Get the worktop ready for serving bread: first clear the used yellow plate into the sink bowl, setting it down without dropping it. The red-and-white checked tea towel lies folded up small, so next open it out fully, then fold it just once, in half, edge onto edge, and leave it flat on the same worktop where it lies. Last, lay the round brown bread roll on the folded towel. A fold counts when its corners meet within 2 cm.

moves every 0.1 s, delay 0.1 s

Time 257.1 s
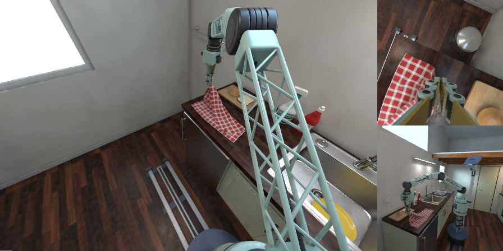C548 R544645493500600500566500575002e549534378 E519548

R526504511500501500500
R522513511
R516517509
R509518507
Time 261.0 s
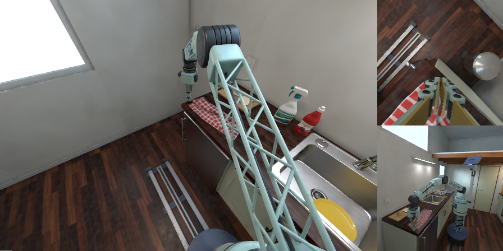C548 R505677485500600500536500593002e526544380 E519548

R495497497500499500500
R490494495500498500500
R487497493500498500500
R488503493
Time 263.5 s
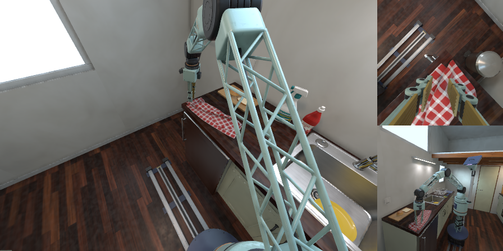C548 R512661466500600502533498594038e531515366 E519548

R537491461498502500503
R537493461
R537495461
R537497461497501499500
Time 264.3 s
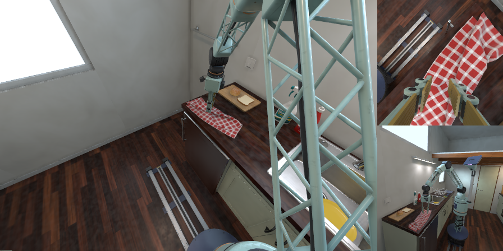C548 R542659435499600502536499593041e547492351 E519548

R537508462
R537509462
R536509463
R530507469498501499500
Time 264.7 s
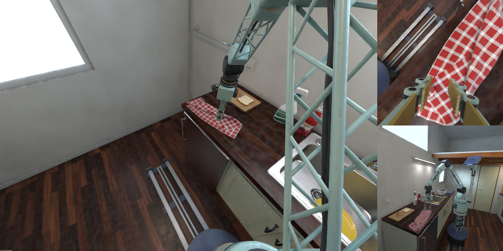C548 R559663417499600501536499593041e559484344 E519548

R524506476
R513503487
R505501496
hold
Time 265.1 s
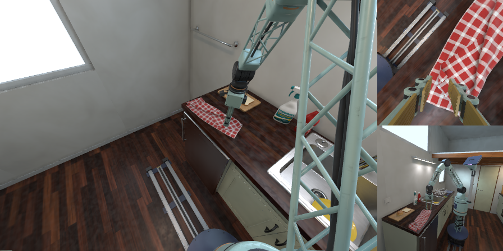C548 R566664410499600501537500593041e563483342 E519548

R499501501
hold
hold
R498511504500501500497
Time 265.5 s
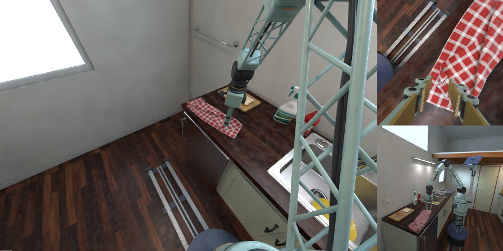C548 R566664410500600500537500593041e562483342 E519548

R497522507500502500500
R497528508500502500500
R497525506
R498520503501501500500
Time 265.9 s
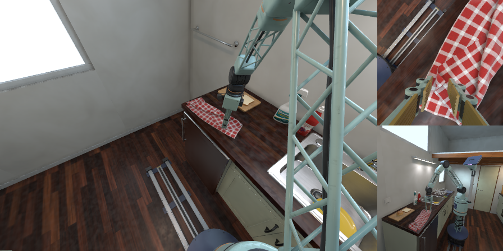C548 R564674413500600499539501592038e562491350 E519548

R499516501501501500492
R500508498501500500500
R499502497501500500492
R499499497
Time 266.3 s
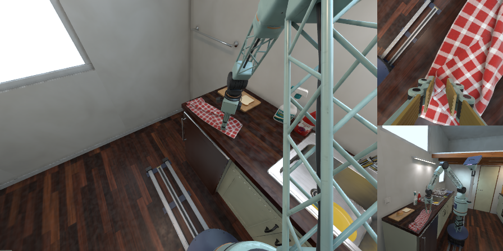C548 R564679413500600500540500592023e562493352 E519548

R499499497500500500490
R499499498
R499499498500500500493
R499499498
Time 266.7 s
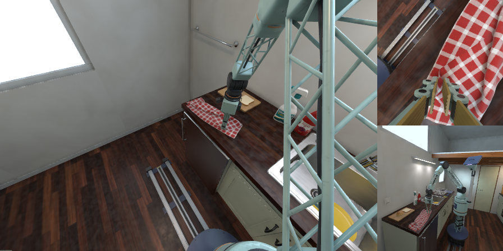C548 R564678412500600500540500592010e561492351 E519548

R500499498
R500499499
hold
R500500500500500500495
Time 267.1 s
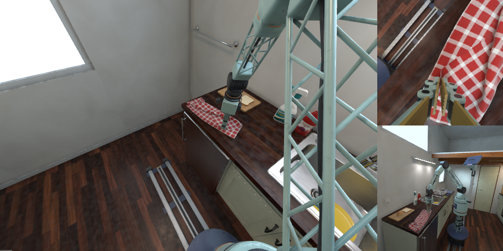C548 R563678411500600500540500592004e561492350 E519548

hold
hold
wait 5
R503491500500497500500
R507481500500495500500
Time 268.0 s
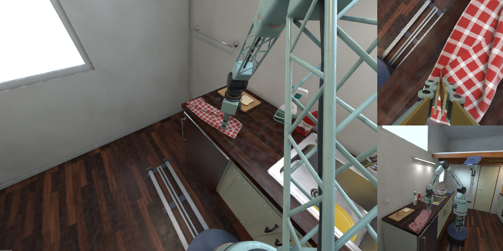C548 R564678411500600500539500592002e561491350 E519548

R511473500500493500500
R513472500499492500500
R516473499499491500500
R518473498499491500500
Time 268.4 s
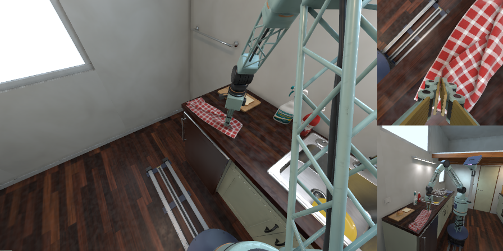C548 R568668411500600501531500595002e564486344 E519548

R521475496500490500500
R523476494500489499500
R524480492500489499500
R524483490499490499500
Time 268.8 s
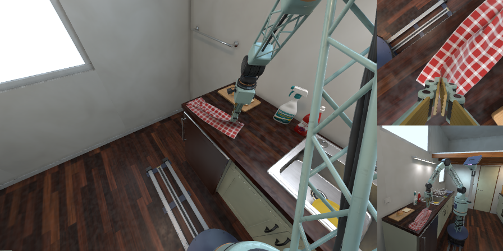C548 R576657409500600501516499599002e569479337 E519548

R523489487499490499500
R522494486499490499500
R520498486499491499500
R516500488499493500500
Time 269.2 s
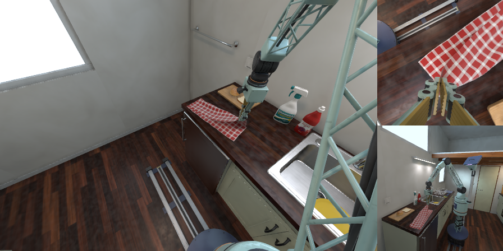C548 R586651404500600501501499600002e574475331 E519548

R509500493
hold
hold
hold
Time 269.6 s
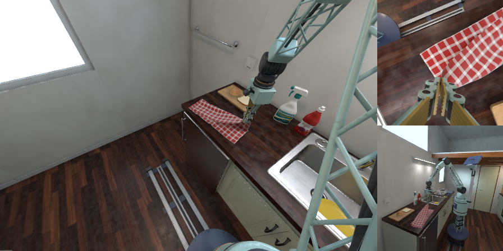C548 R591651401499600500495500600002e577474329 E519548

R500500500
R499501498
R494505492
R488509485
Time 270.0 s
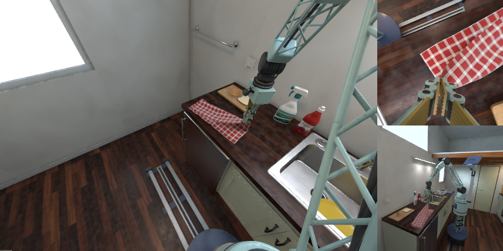C548 R590652400500600500495500600002e576474330 E519548

R484512480
R483513478500501500500
R483514478
R485515479499501500500
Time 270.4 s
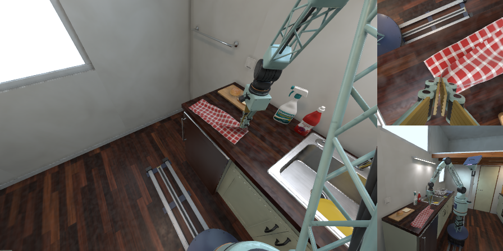C548 R583657392500600501496499600002e572473329 E519548

R488517481499502500500
R491519483
R493521485500502501500
R495521488500502501500
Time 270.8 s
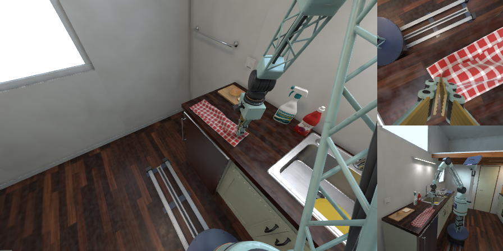C548 R579664385501600500498500600002e571474331 E519548

R497521491500502500500
R499521494500502500500
R501520495499502500500
R502517496500502500500
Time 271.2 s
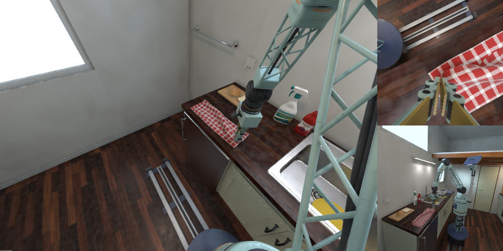C548 R578673381500600500501500600002e571479337 E519548

R501509498
hold
hold
hold
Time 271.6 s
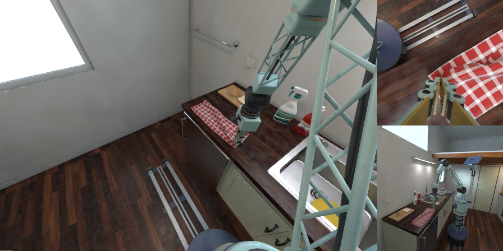C548 R578677380500600501503499600002e572482340 E519548

R499503498499500500510
R499506496499500500521
R500504494500500500500
R500500492501500500530
